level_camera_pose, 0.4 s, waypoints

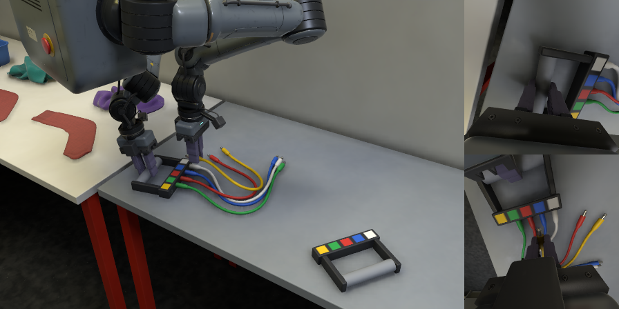R -125 705 1057, 0 100 0, 41 0 91, 13. L -269 770 1086, 19 98 -7, 93 -20 -32, 27. Base. Camera 1589, -2 55 83, 100 4 0
R469676514500600500541500591013 L433692521519598493593480468027 B500500500

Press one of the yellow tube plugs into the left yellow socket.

R466684495500600500533500594000 L433692521520598493592479468000
